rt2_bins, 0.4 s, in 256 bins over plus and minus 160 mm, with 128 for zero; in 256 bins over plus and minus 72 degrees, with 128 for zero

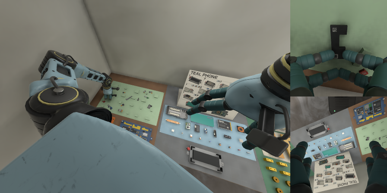R 280 -55 488, 0 0 -100, 0 100 0, 112, tips 19 -66 131, 19 66 131, -19 66 131, -19 -66 131. L 294 577 -2, -11 13 -99, -75 -66 0, 11, tips 19 13 109, 19 -14 109, -19 -6 107, -19 6 107. Base. Camera 109 43 718, 43 32 -84, 60 -80 0

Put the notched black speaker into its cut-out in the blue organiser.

0 128 128 128 128 128 128 0 128 128 128 128 128 128 128 128 128 128 128 128 128 128 139 128 128 128 255 128 129 130 128 126 130 128 125 130 128 131 130 128 128 128
